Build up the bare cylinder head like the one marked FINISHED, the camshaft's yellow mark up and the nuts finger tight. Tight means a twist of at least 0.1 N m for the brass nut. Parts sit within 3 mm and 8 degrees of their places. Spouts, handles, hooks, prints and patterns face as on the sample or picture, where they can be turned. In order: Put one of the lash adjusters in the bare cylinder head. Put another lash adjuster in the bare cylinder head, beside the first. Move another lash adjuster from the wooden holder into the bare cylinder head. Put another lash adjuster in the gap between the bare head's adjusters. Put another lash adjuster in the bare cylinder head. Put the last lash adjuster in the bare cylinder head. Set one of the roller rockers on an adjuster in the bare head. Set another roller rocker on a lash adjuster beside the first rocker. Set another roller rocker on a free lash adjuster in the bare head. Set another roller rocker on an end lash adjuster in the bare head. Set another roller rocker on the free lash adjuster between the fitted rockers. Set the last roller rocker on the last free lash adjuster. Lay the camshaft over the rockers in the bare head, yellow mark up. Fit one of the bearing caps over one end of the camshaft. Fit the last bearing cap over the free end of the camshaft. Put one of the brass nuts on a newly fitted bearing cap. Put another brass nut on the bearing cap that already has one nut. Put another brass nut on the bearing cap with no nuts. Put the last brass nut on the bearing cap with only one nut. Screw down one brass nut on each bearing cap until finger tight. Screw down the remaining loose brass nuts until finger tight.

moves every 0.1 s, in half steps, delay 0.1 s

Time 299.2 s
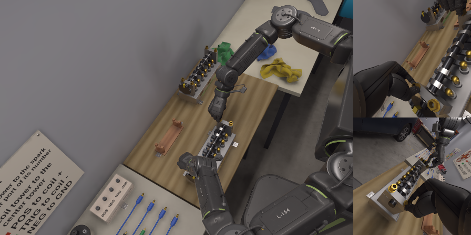C557 R519738401502600503452503412000t515530604i514548605m506538553r491536547l482535543e585663457 L486738346502600497562496421001t515470603i513452605m505462552r492465547l482465543e515661263

R504498498500502500500e498494499
Re498494499 L503498503500506500500
R505498497500502500500t502540473 L503498503500506500500
R505498497500502500500 L505498504500506500500t500462476r499499500
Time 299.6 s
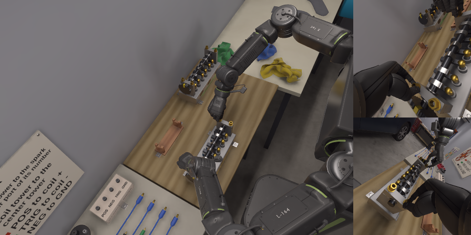C557 R519738402501600503451503413000t520531604i513548605m506538552r491536547l482535543e585662457 L486738346502600497559496419001t516470603i513452605m505462552r492465547l482465543e515661263

hold
L503498503500504500500
R504498495500500500500t499539474i510463473
hold
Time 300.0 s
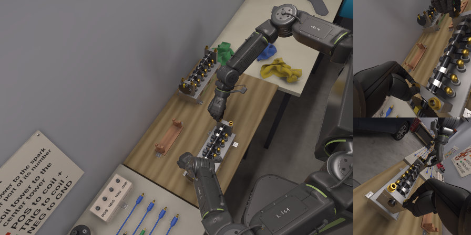C557 R519738402501600503450503414000t521532603i513548605m506538552r491536547l482535543e585661457 L486738346502600497557496418001t515470603i513452605m505462552r491464547l482465542e515660263

L503498503500502500500
R504498495500500500500t498539474i509463473
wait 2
Rt497539473i509462472
hold
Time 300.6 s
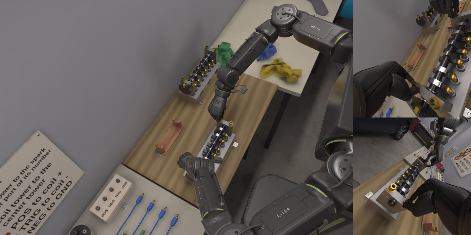C557 R519738402501600503449503414000t521531604i513548605m506538552r491536547l482535543e585661457 L486738346502600497555496417001t515470603i513452605m505462552r491464547l481465542e515660263

hold
R504496495t497522490i504478489 L503498503501504498500
Rt501500500i500499500 L503496503501508498500
R504494495t501499500i500501500 L503496503500508500500
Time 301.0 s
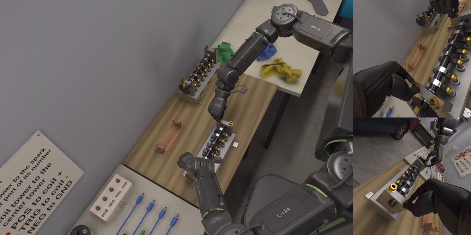C557 R519738402501600503449503414000t520531604i513549605m506538552r491536547l482535543e585661457 L486738346502600497555496417001t515470603i513452605m505462552r491464547l481465542e515660263

R505492497t501500499i500502500 L503498503500508500500
R506488499t501500499i500502500 L503498503500508500500
R504486501t500499499i500503500 Lt500463476i509541468
R504484501t496492500i499507500m500499504r500500501l500500501 L503498503500506500500
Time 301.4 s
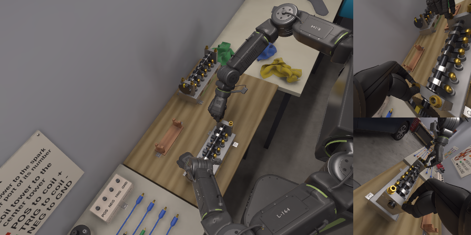C557 R519737401501600503449503414004t521528604i513551605m506538552r491536547l482535543e585660457 L486738346502600497551497414001t515470603i513451605m505462552r491464547l481465542e515660263

R506482499t494492500r500498505l500498505 L503498503500506500500
Rt494494501i500504500m500499507r500499504l500499504
Rt496498500i500501500l500499502 L503498503500504500500
Rt497500500m500500502r500500502l501499502 L503498503500504500500
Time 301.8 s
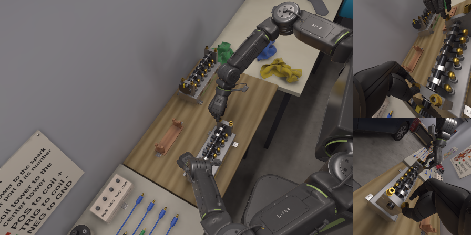C557 R520734401501600503449503414014t516521604i513557605m506536557r491534551l482533547e586659458 L486738346502600497548497412001t515470603i513451605m505462552r491464547l481465542e515659263

Rt498501500m500500502l501499502
hold
Rr500500502l500500502 L503498503499502502500
Rm500500502
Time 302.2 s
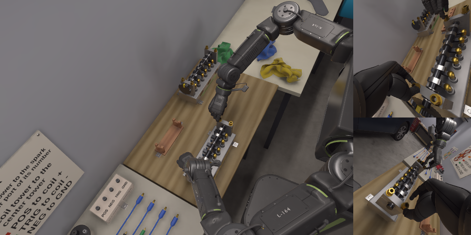C557 R520734401501600503449503414013t513521604i513557605m506536560r491534553l482532549e586659458 L486738346502600498547497412001t515470603i513451605m505462552r491464547l481465542e515659263

Rr500500502
hold
hold
L503498503498504499500
L503498503498506499500t499463477
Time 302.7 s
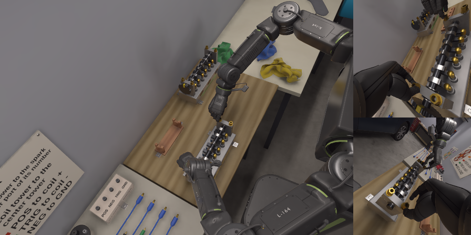C557 R520734401501600503449503414013t513521604i513557605m506536562r491534555l482533550e586659458 L486738346501600497546497412001t515470603i513451605m505462552r491464547l481465542e515659263

L503498503500508500500
hold
L503498503500506500500
hold
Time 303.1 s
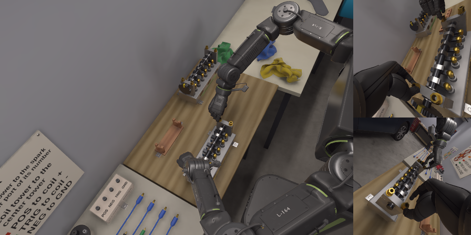C557 R520734401501600503449503414013t513521604i513557605m506536562r491534555l482533550e586659458 L486738346501600497543497410001t515470603i513451605m505462552r491464547l481465542e515659263

L503498503500506500500
hold
L503498503500504500500
L503498503498504499500
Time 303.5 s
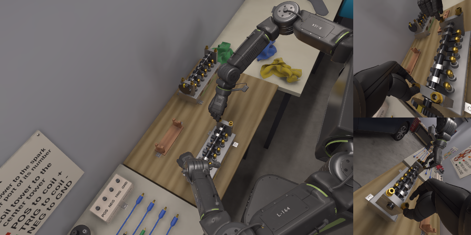C557 R520734401501600503449503414013t513521604i513557605m506536562r491534555l482533550e586659458 L486738346501600497541497409001t515470603i513451605m505462552r491464547l481465542e515659263

hold
hold
L503498503500502500500
hold
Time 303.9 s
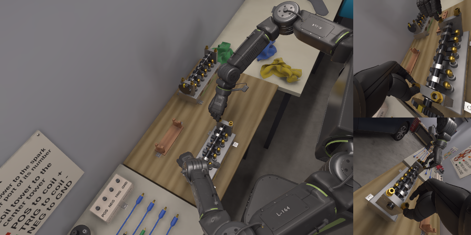C557 R520734401501600503449503414013t513521604i513557605m506536562r491534555l482533550e586659458 L486738346501600497540497408001t515470603i513451605m505462552r491464547l481465542e515658264

L503498503500502500500
Lt498463477i509541467
hold
hold
L503498503500504500500
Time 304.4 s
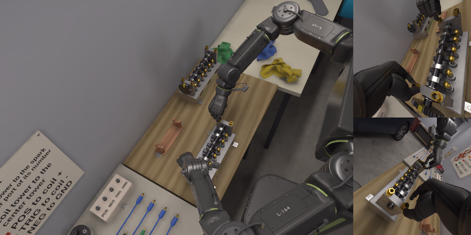C557 R520734401501600503449503414013t513521604i513557605m506536562r491534555l482533550e586659458 L486738346501600497539497408001t515470603i513451605m505462552r491464547l481465542e515658264

L503498503500506500500
hold
L503498503500506500500
hold
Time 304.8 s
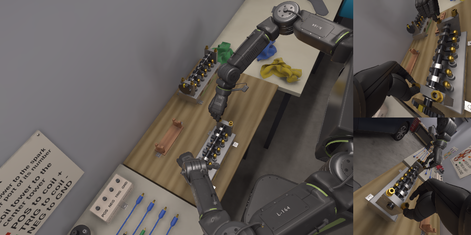C557 R520734401501600503449503414013t513521604i513557605m506536562r491534555l482533550e586659458 L486738346501600497537497407001t515470603i513451605m505462552r491464547l481465542e515658264

L503498503500504500500
L505498504500504500500
hold
L503498503499504502500
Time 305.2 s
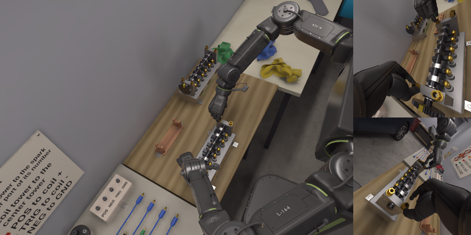C557 R520734401501600503449503414013t513521604i513557605m506536562r491534555l482533550e586659458 L486738346501600497535497406001t515470603i513451605m505462552r491464547l481465542e514658264

Lt497463477
L503498503498504499500
hold
hold
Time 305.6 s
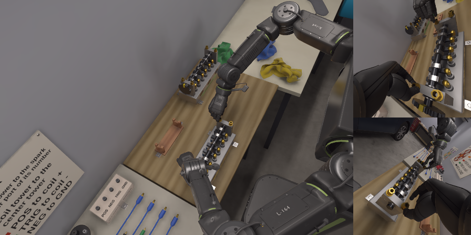C557 R520734401501600503449503414013t513521604i513557605m506536562r491534555l482533550e586659458 L486738346501600497534497406001t514470603i513451605m505462552r491464547l481465542e514658264

L503498503500502500500
hold
hold
R502498501500466500500 L503496503t499471485i507535478
R503498500500432500500 L503494503t498489496i503513495
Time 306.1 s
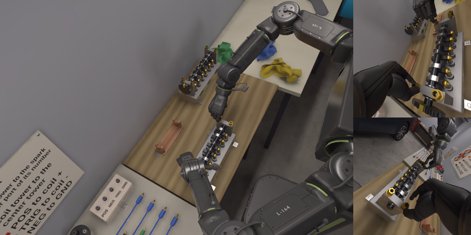C557 R520734401501600503450503413013t513521604i513557605m506536562r491534555l482533550e586659458 L486738346501600497533497406001t514470603i513451605m505462552r491464547l481465542e514658264

R504500501500406500500e464542468 L503494503t500501500i500499500
R506500499500404500500 L503492503t499501500
R504504498499430502500 L504488501t499501500i499498500
R504510498 L504486501t499500499i499497500
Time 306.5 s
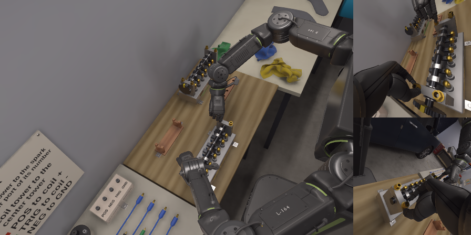C557 R520735401500600504499504400013t513521604i513557605m506536562r491534555l482533550e581665454 L486737347501600497533497406006t515474604i513450605m505462552r491464547l481465542e514658264

R503514500 L504482501t499504499i499494500m500500502r500501501l500500501
R504514501 L504482501t498506500i499494500r500502503
L504486501m500500504r500501505l500501503
R503504500 L503492500t499502501i500498500m500502505l501502505e496492505
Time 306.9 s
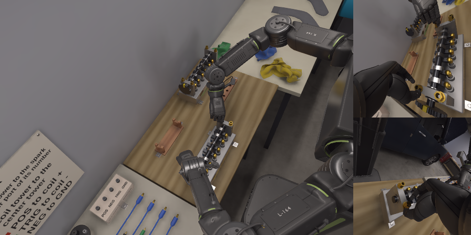C557 R520737401499600503508503400013t513521604i513557605m506536562r491534555l482533550e579668451 L486735347501600497533497406012t514478604i513444605m505463554r491466549l481465543e515657263

L503496500m500501506r500500502
Lr500500502l500500502
Lm500499504l500500501
Lm500500502r500500502l500500501
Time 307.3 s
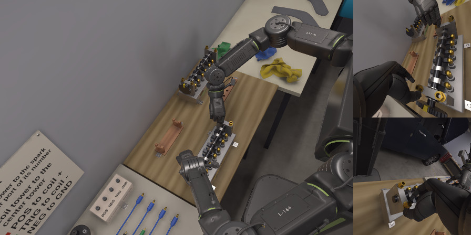C557 R520737401499600503508503400013t513521604i513557605m506536562r491534555l482533550e579668451 L486734347501600497533497406013t513479605i513443605m505464560r491466553l482467548e515656263

R504500501500496500500t500504500i500496500 Lm500500502l501501502
R502502501500490497500 Lr500500502
R502504501500488497500t500504500i500496500
Rt499504500i500496500 Ll500500501
R503500500i500496500
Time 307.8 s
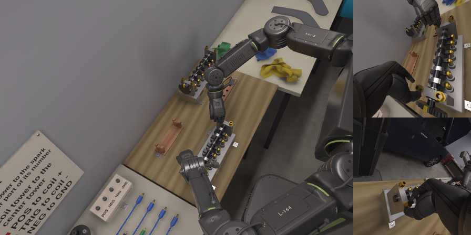C557 R520738401500600503513503401008t513525604i513554605m506536562r491534555l482533550e578669450 L486734347501600497533497406013t513479605i513443605m505464562r491466555l482468550e515656263

Rt500503500i501496500
R503498500502508501500t500504500i500496500
R503498500502520501500t500499500i500495500
R502498501500530500500t502516494i503485494m500501499l501500499
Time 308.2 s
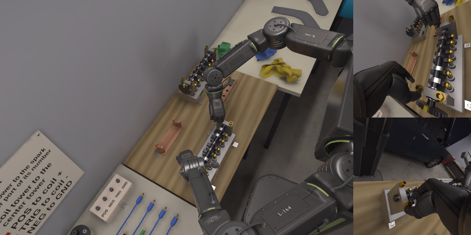C557 R520738401500600503513503401004t512527605i513550605m506536562r491534555l482533550e578669450 L486734347501600497533497406013t513479605i513443605m505464562r491466555l482467550e515656263

R502500501499536502500t504531484i506471483m500500498r500500498l501500498
R500500503499538502500t507542473i509463471m500500497
R502498501500538500500t507540474r500500498l501500498e516486515
R502498501500534500500t508540474i508463472m500500497r500500498l501500498
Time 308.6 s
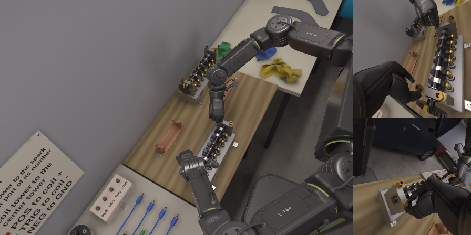C557 R519738401500600503494503400000t511529604i514548605m506536560r492534554l482533548e581668453 L486734347501600497533497406013t513479605i513443605m505464562r491466555l482467550e515656263

R500498503500526500500m500500497r500500498
R499498502500518500500r500500498l500500498
R499498502500512500500t511539474m500500497r500500498l500500498
R499498502500510500500
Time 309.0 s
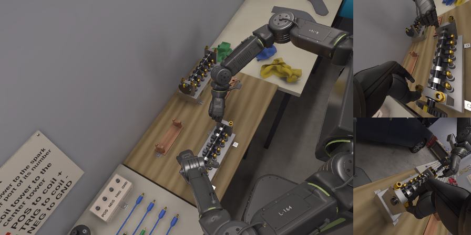C557 R520738401501600503477504403000t508530603i514548605m506536557r492534551l483533546e583666455 L486734347501600497533497406013t513479605i513443605m505464562r491466555l482467550e515656263

R499498502502508501500t512539474m500500497r500500498l500501498
R499498502502506501500
R499498502502506501500
Rt512539474m500501499r500501498l500501499
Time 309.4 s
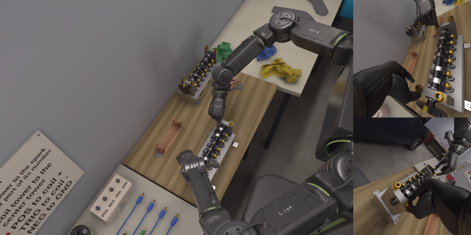C557 R520738401502600503472504404000t509530603i514548605m506536554r492534549l482533544e583666455 L486734347501600497533497406013t513479605i513443605m505464562r491466555l482467550e515656263

R499498502500504500500
R499498502500504500500
hold
hold
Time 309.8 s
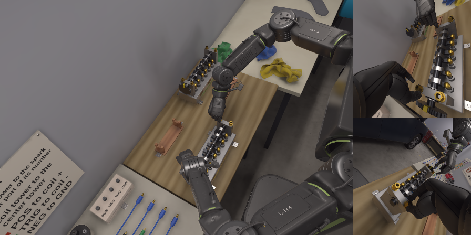C557 R520738401502600503469504405000t510530603i514548605m506537553r492535548l482534543e584665455 L486734347501600497533497406013t513479605i513443605m505464562r491466555l482467550e515656263

R502498501500502503500
Rt512539474r500501499l500501499
hold
R500498500500500500500
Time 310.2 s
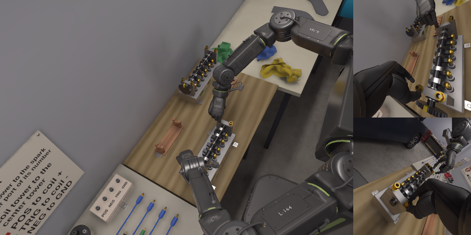C557 R520738401501600503468503405000t510530603i514548605m506537553r492535547l482534543e584665456 L486734347501600497533497406013t513479605i513443605m505464562r491466555l482467550e515656263

hold
hold
R502498501500502500500t511540473i509463473
hold
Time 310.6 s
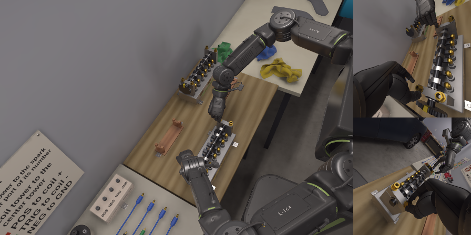C557 R519738401501600503468503405000t512530604i514548605m506537553r492536547l482535542e584665456 L486734347501600497533497406013t513479605i513443605m505464562r491466555l482467550e515656263

R502498501500506500500
R502498501502508501500
R503498500502510501500
R503498500500510500500
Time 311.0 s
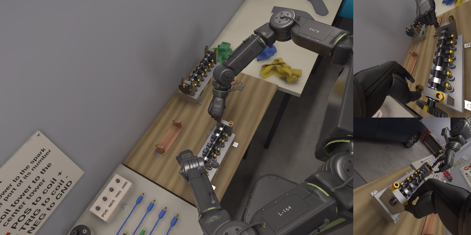C557 R519738401501600503465503406001t514530604i513548605m506537553r492536547l482535542e584665456 L486734347501600497533497406013t513479605i513443605m505464562r491466555l482467550e515656263

R503498500500508500500
R503498500500508500500
R503498500500508500500
Re494488498
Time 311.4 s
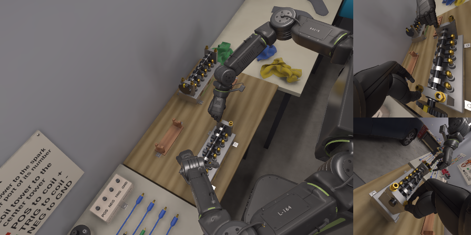C557 R519738401501600503460503408001t514530604i513548605m506537553r492536547l482535542e585664456 L486734347501600497533497406013t513479605i513443605m505464562r491466555l482467550e515656263

R503498500500506500500
hold
R503498500500504500500
R503498500500504500500
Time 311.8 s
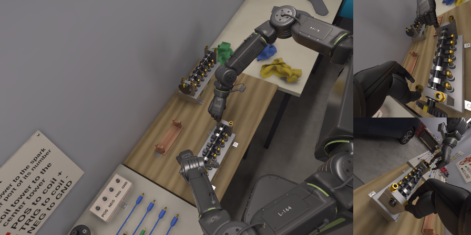C557 R519738401502600503457503410001t514530604i513548605m506537553r492536547l482535542e584662456 L486734347501600497533497406013t513479605i513443605m505464562r491466555l482467550e515656263

hold
Rt509539474
hold
hold
hold
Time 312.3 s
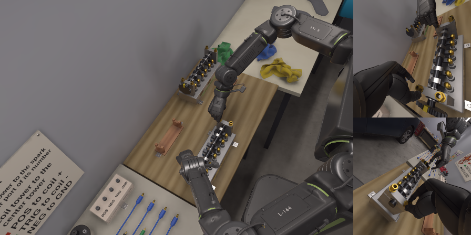C557 R519738401502600503456503410001t513530604i513548605m506537553r492536547l482535542e584662456 L486734347501600497533497406013t513479605i513443605m505464562r491466555l482467550e515656263

R501498498
hold
R501496498
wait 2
R501498498500510500500
R501498498500520500500
R501496498500528500500
R501496498502528501500
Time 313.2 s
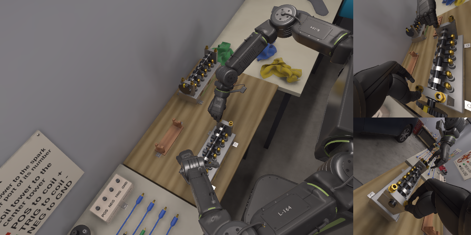C557 R519738401502600503452503412001t513530604i513548605m506537553r492536547l482535542e584661456 L486734347501600497533497406013t513479605i513443605m505464562r491466555l482467550e515656263

R501496498502524501500
R501498498500518500500
R501498498500514500500
R500496500500510500500
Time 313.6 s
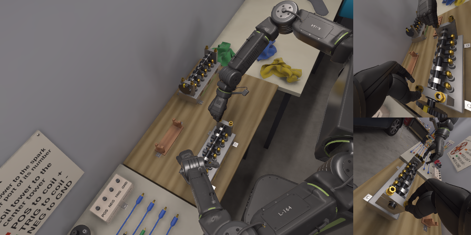C557 R519738401502600503440504420001t512530604i514548605m506537553r492536547l482535542e584657456 L486734347501600497533497406013t513479605i513443605m505464562r491466555l482467550e515656263

R500496500500508500500
R500496500500508500500
R500498500500508500500
R500498500502508501500
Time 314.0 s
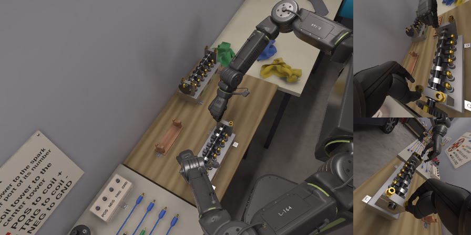C557 R519738401503600502436504423001t512530604i514548605m506537553r492536547l482535542e584656456 L486734347501600497533497406013t513479605i513443605m505464562r491466555l482467550e515656263

hold
R500496500500506500500
hold
R500496500500504500500
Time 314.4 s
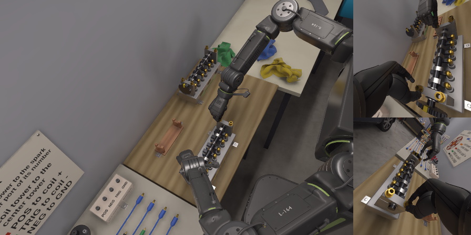C557 R519738401503600503434504425001t511530604i514548605m506537553r492536547l482535542e583654456 L486734347501600497533497406013t513479605i513443605m505464562r491466555l482467550e515656263

hold
R500498500502504501500
hold
hold
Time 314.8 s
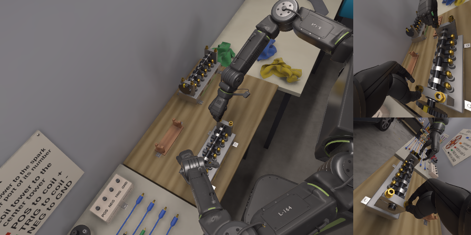C557 R519738401503600503432504427000t511530603i514548605m506537553r492536547l482535542e583654456 L486734347501600497533497406013t513479605i513443605m505464562r491466555l482467550e515656263

hold
R500496500500500500500
hold
hold
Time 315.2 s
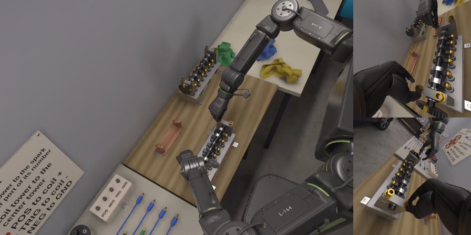C557 R520738401503600503432504427000t511530603i514548605m506537553r492536547l482535542e583654456 L486734347501600497533497406013t513479605i513443605m505464562r491466555l482467550e515656263

hold
R500498500500504500500
R500498500500506500500
R500496500500506500500t513540473
R500496500500506500500
